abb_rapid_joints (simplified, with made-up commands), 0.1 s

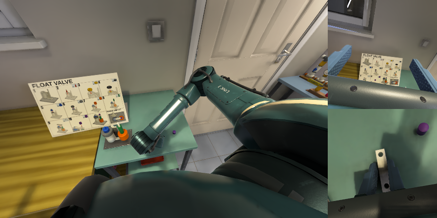R joints 79 25 -119 117 -136 97 149, 386 -160 17, 42 -42 -81, -71 -71 0, 20. L joints 30 66 58 131 -79 90 20, 285 355 565, 92 -39 -7, -39 -92 -1, 110. Torso joints 405. Base. Head -30 45. Camera 99 -41 535, 61 -35 -71, -50 -86 0
T_ROB_R: MoveAbsJ [78.9,24.6,-119.2,117.1,-136.1,96.7,148.9], v10, fine, tool0;
T_ROB_R: g_MoveTo 19.8;
T_ROB_L: MoveAbsJ [29.5,66.4,58.3,131.0,-78.6,90.0,19.9], v10, fine, tool0;
T_ROB_L: g_MoveTo 110.0;
Set_torso [405.4];
Set_base [0.0,0.0,0.0];
Set_head [-30.3,45.4];

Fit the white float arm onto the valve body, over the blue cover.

T_ROB_R: g_MoveTo 9.2;
Set_base [-0.2,-0.1,0.0];
Set_head [-30.1,45.3];
